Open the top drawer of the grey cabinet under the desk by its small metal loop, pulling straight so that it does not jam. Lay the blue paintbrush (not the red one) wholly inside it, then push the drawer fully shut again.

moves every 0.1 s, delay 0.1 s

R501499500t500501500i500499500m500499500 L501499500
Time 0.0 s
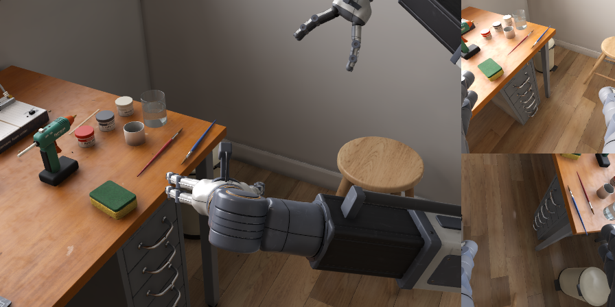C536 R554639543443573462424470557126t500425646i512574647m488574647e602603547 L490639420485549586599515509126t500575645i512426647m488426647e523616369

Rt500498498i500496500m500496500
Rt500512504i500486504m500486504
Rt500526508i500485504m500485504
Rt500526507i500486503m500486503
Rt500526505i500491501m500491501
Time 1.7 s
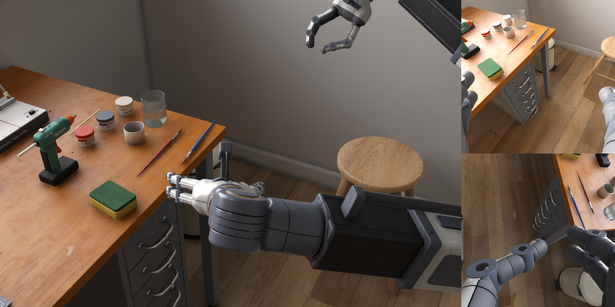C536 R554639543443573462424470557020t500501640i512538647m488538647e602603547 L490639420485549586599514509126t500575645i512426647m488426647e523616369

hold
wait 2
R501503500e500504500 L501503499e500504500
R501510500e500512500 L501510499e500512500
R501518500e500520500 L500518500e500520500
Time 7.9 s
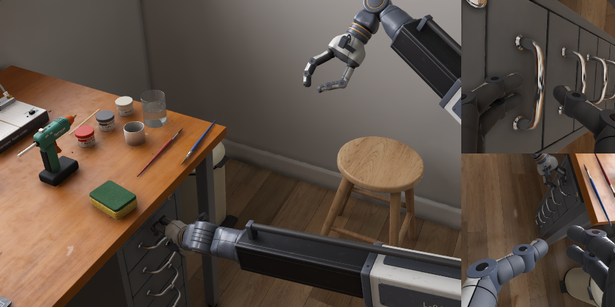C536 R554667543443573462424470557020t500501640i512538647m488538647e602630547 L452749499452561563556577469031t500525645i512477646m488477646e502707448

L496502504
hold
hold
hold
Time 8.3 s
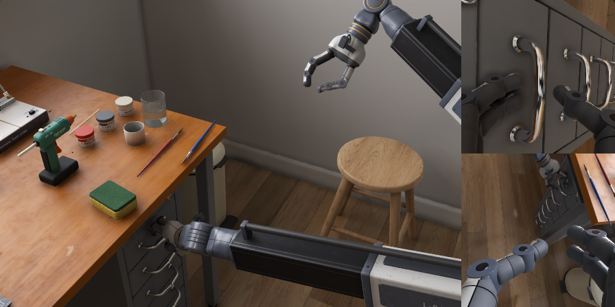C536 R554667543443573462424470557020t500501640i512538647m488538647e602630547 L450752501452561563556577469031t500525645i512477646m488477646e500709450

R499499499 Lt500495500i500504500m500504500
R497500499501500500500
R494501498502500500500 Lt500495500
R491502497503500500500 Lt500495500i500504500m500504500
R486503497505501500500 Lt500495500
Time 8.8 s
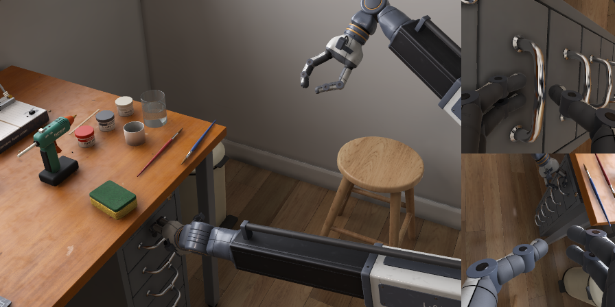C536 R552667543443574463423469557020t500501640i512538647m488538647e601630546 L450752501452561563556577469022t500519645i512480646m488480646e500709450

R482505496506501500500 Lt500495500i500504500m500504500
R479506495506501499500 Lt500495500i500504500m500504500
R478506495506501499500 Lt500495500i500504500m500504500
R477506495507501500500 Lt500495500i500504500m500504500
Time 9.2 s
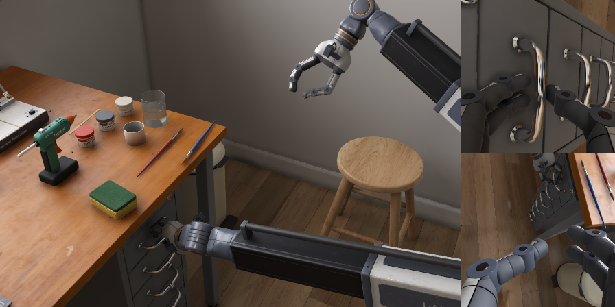C536 R544670541444577470424466555020t500501640i512538647m488538647e594631542 L450752501452561563556577469011t500513645i512485646m488485646e500709450

R477506495507501500500 Lt500495500i500504500m500504500
R477506495507501500500 Lt500501500i500504501m500504501
R477506495507501500500 Li500504501m500504501
R477507495507501500500 Li500505500m500505500
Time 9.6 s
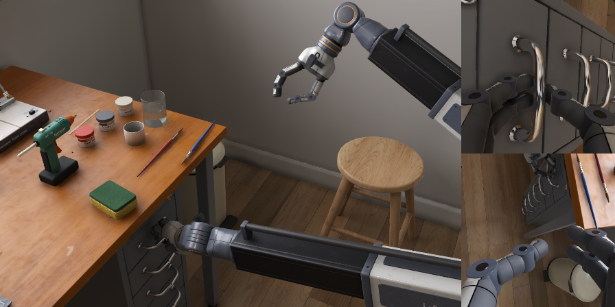C536 R534674540444580478424461552020t500501640i512538647m488538647e586632537 L450752501452561563556577469005t500511646i512489647m488489647e500709450

R477507495507501499500 L501498500i500506500m500506500
R477507495507501499500 L505499498t500494498i500505498m500504498
R477507495507501500500 L509500496500500499500t500487494i500509495m500507496
R477507495507501500500 L513500493499501498500t500485493i500512493m500508495
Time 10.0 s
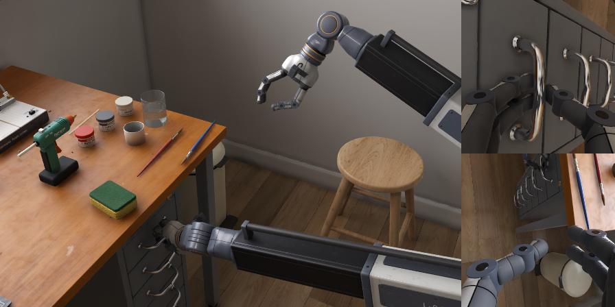C536 R524677538445582487424457549020t500501640i512538647m488538647e576634532 L450752501452561563556577469001t500511645i512489648m488495646e501708450

R477506495507501500500 L518499491499501498500t500486493i500518490m500511494
R477505494507501500500 L527498486499501497500t500485492i500520491m500513494
R477506494507501500500 L536497481499501496500t500483490i500522490m500515493
R477507495507501499500 L540497479499501496500t500480488i500522490m500514493
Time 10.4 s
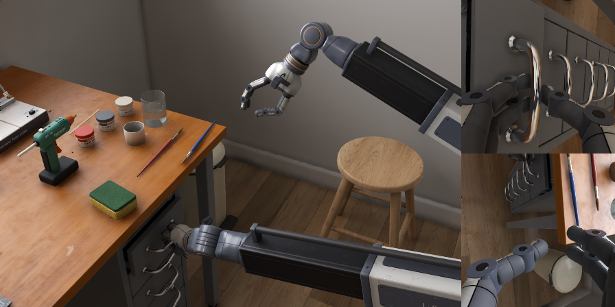C536 R513681537445584496424453545020t500501640i512538647m488538647e567636526 L458752497455563563559574468000t500507644i512489647m488496645e505708447

R477507496507501499500 L540497478499502496500t500478486i500523489m500514492
R477506495507501500500 L541497478499502495500
R477507495507501500500 L541496478498501495500i500523489m500514493
R477507495507501500500 L541496478498501495500t500478487
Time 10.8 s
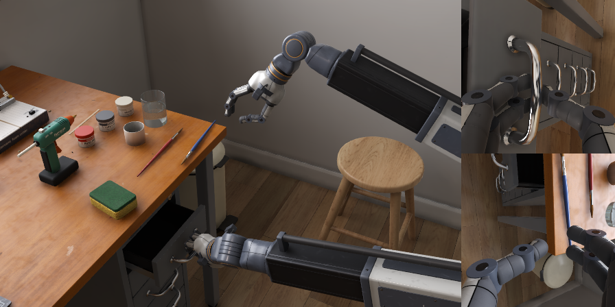C536 R502685535447584506424449541020t500501640i512538647m488538647e555639519 L476753487461567562564569466000t500506643i512490647m488497644e522705436

R477506495507501500500 L541496478499502495500
R478506495507501500500 L541496478499502495500
R478507495507501499500 L541495478498502495500
R479507496506500499500 L541495479498501495500m500512494
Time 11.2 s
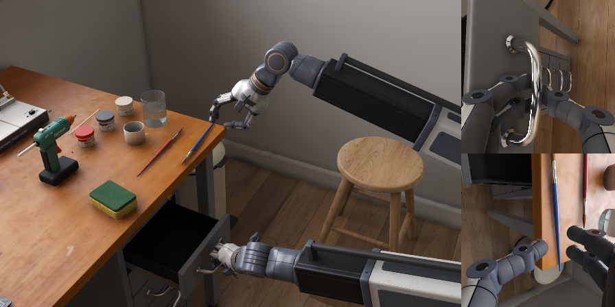C536 R493688534448584514424447537020t500501640i512538647m488538647e548641515 L491753479466571562567565464000t500506643i512490647m488498644e532703430

R481505496505500500500 L540496479499501495500
R485503497505501501500 L538496481499502496500
R488502496504501500500 L533496483499502496500
R492502498 L524496488499501497500
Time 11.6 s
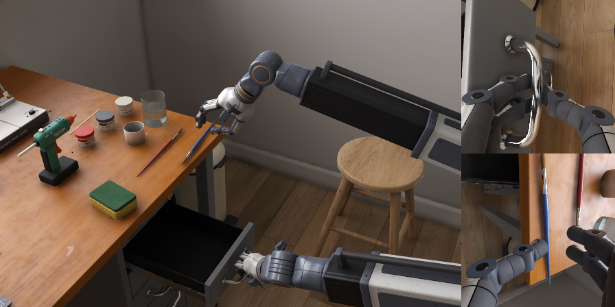C536 R485691533448583521424444534020t500501640i512538647m488538647e540644511 L506753470471574561571560462000t500506643i512490647m488499644e544701422

R496501499501500500500 L515496493t500477486m500510495
L508496497
hold
L501495500
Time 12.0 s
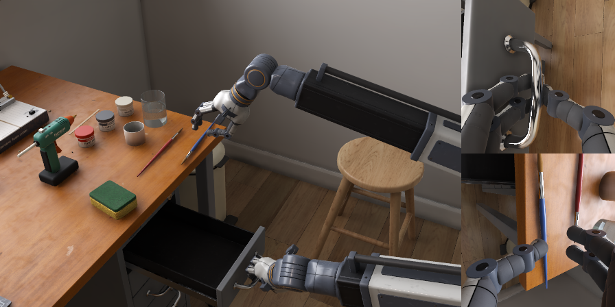C536 R483692532449583522424444533020t500501640i512538647m488538647e537645509 L512753467473575561572558461000t500506643i512490647m488499644e550700419

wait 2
L501495500500501500500
R501497500
hold
L500495501
hold
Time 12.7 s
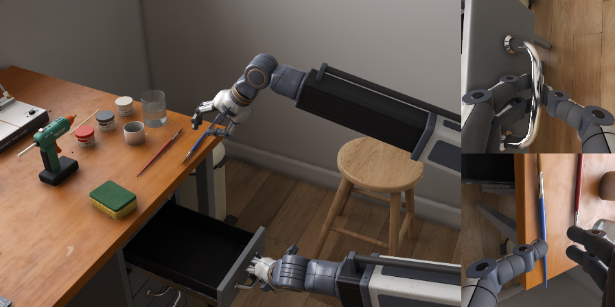C536 R484691532449583522424444533020t500501640i512538647m488538647e537645509 L512753467474575561572557461000t500506643i512490647m488499644e550700418

hold
Rt500508494 Lm500513492
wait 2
Lm500513493
hold
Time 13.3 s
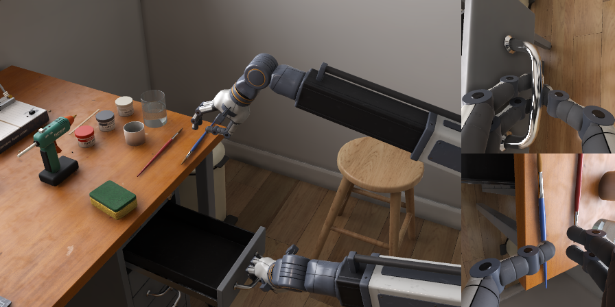C536 R483692532449583522424444533013t500508635i512538647m488538647e537645509 L512753467474575561572557461000t500506643i512490647m488499644e550700418

hold
hold
Rt500501497
Rt500501497
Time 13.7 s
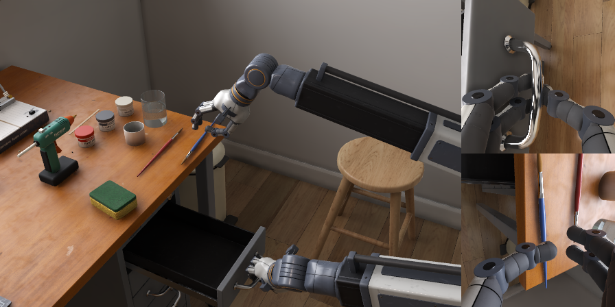C536 R483692532449583522424444533012t500509634i512538647m488538647e537645509 L512753467474575561572557461000t500506643i512490647m488499644e550700418

Rt500501497
Rt500501497
Rt500501497
R501499500501500501500t500500499
R498505500502500502500t500500499
R495512501502499504500t500500499
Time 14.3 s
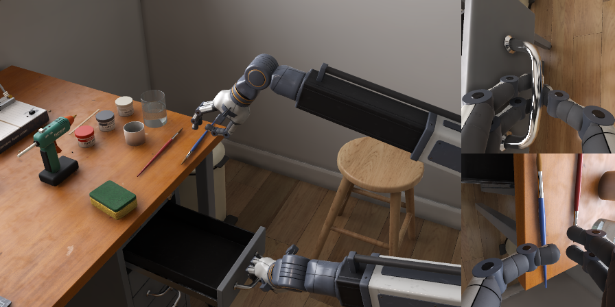C536 R483692533448582523424443533010t500511628i512538647m488538647e538645509 L512753467474575561572557461000t500506643i512490647m488499644e550700418

R492518502502499507500t500499499
R491521503503499508500
R494519502t500499499 Li500521490m500513492
R497514501501500503500t500500499
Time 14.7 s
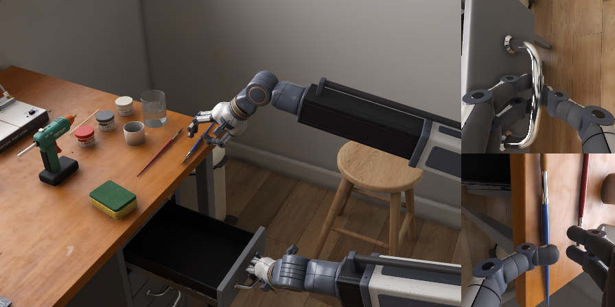C536 R480700534441577525429436530011t500510627i512538647m488538647e538654509 L512753467474575561572557461000t500506643i512490647m488499644e550700418

R500509500t500501499
R501508499t500501498
Rt500499499
R500503500t500497500
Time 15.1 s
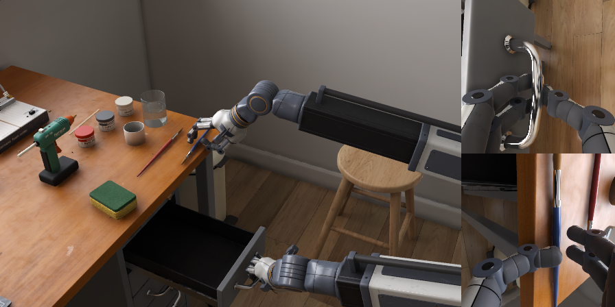C536 R479704534440576525430435529008t500513623i512538647m488538647e539659508 L512753467474575561572557461000t500506643i512490647m488499643e550700418

Rt500495501
Rt500495501
Rt500496501
R500497500499500498500t500498502
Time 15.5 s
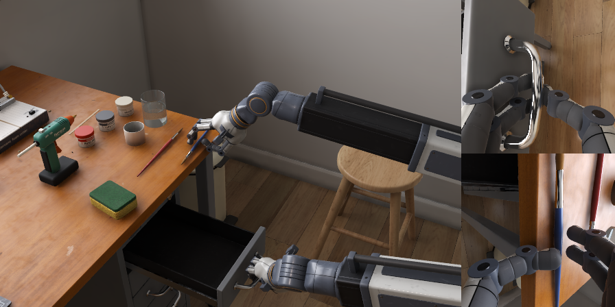C536 R479705534440576525430435529011t500511620i512538647m488538647e539660508 L512753467474575561572557461000t500506643i512490647m488499643e550700418

R501494500498500495500t500500504
R500490501497500492500t500503504
R500487501496501490500t500506498
R501487500496501491500t500503497
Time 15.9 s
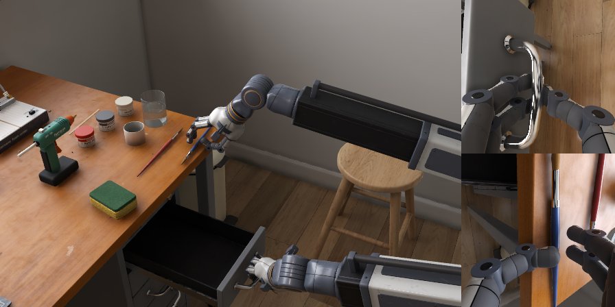C536 R479703534446581522425442532010t500512624i512538647m488538647e536656510 L512753467474575561572557461000t500506643i512490647m488499643e550700418

R502490499497501494500t500500499
R502494500499500496500t500499500
Rt500499500
R501498500500500500500
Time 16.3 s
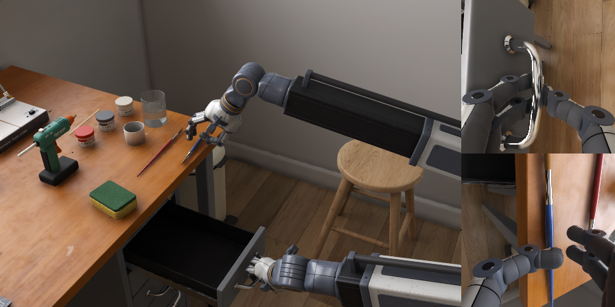C536 R479700534454586520421449534008t500513622i512538647m488538647e531650512 L512753467474575561572557461000t500506643i512490647m488499643e550700418

R501498499
Rt500496505
hold
Rt500496505
Rt500498503
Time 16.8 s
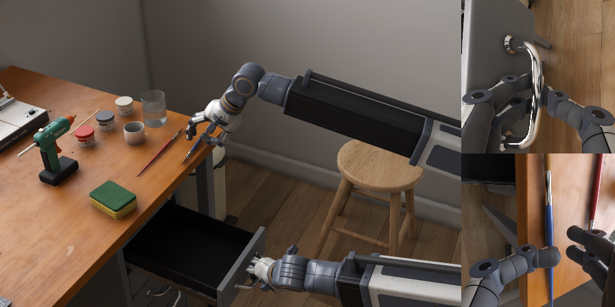C536 R479700534453586520421449534011t500510625i512538647m488538647e531650512 L512753467474575561572557461000t500506643i512490647m488499643e550700418

hold
hold
Rt500500499
Lt500477485i500520491m500514492
hold
Rt500500499
Rt500500499
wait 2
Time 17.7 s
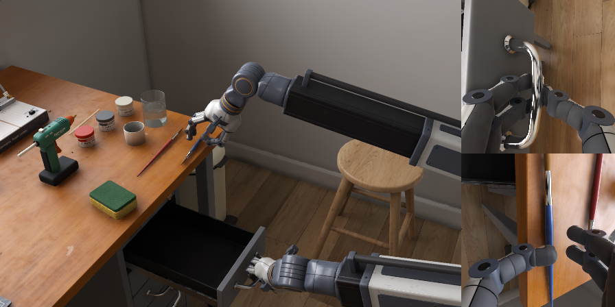C536 R479700534453586520421449534013t500508626i512538647m488538647e531650512 L512753467474575561572557461000t500506643i512490647m488499643e550700418

Rt500498503
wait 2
Rt500499502
Rt500499502
Rt500499502
Rt500499502
Rt500498504
Rt500498505
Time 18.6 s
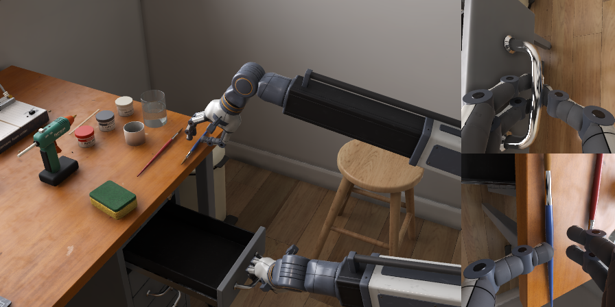C536 R479700534453586520421449534015t500506632i512538647m488538647e531650512 L512753467474575561572557461000t500506643i512490647m488499643e550700418

hold
Rt500498503
Rt500497503
R501499500t500498502
R500501500t500498502
R499502501500499501500t500499502
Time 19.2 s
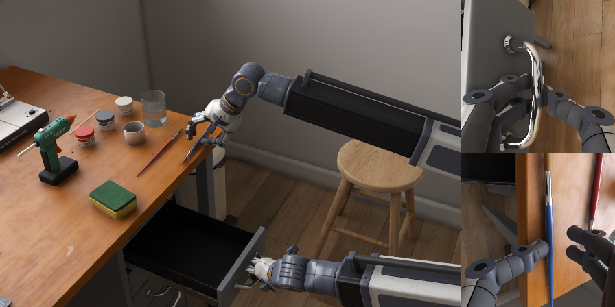C536 R479700534453586520421449534020t500502638i512538647m488538647e531650512 L512753467474575561572557461000t500506643i512490647m488499643e550700418

R499503501t500499502
R500503500501499501500t500499501
R500502500t500497502
Rt500495503
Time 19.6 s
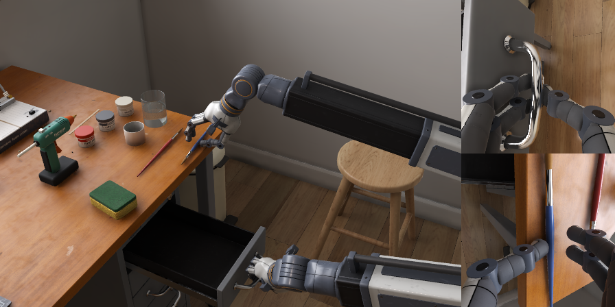C536 R479702534452585520421448533019t500502639i512538647m488538647e531652512 L512753467474575561572557461000t500506643i512490647m488499643e550700418

R500501500t500494504
Rt500492504
hold
R500500500t500492504
R501499500500500501500t500492504
R501498500 Li500519491m500515491
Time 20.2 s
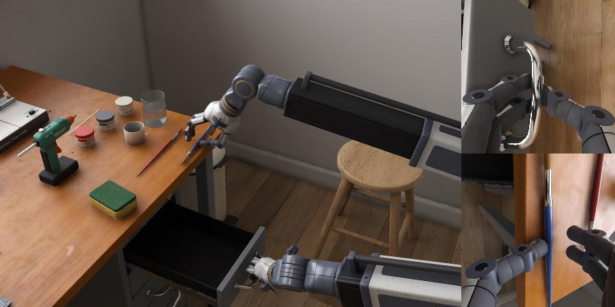C536 R478701534452585520421448533021t500501640i512538647m488538647e531652512 L512753467474575561572557461000t500506643i512490647m488499643e550700418

R500498500500501501500
R500498500
R500499500
R499499500t500497502
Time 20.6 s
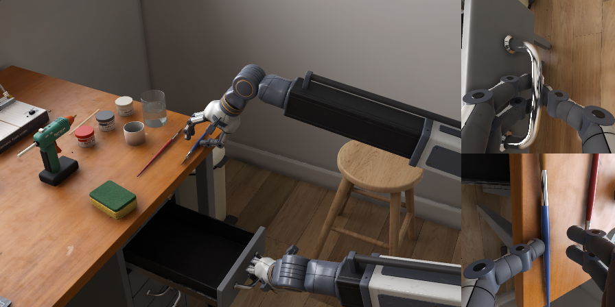C536 R478701534451585521422447533023t500498641i512538647m488538647e531651512 L512753467474575561572557461000t500506643i512490647m488499643e550700418

Rt500499502
R499500500t500501501
Rt500502501
R500500500
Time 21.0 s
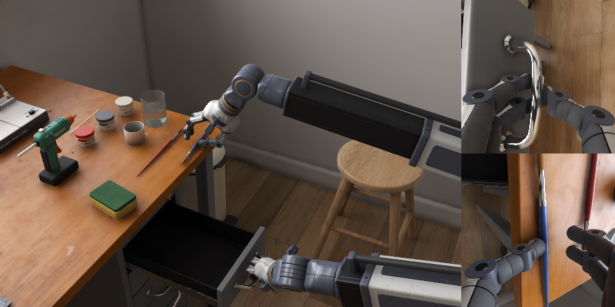C536 R478701534451585521422447533022t500499642i512538647m488538647e530651512 L512753467474575561572557461000t500506643i512490647m488499643e550700418

R501500500
R501501500t500497501
R501501500t500495501
R501502500t500495501
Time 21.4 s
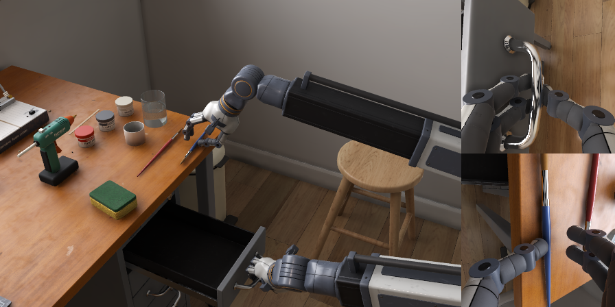C536 R478701534451585521422447533020t500501641i512538647m488538647e530652512 L512753467474575561572557461000t500506643i512490647m488499643e550700418

R501502500
Rt500493503
R501501500t500492504
hold
Rt500492504
Ri500494500m500494500
Ri500496501m500496501
Rt500492504i500496501m500496501
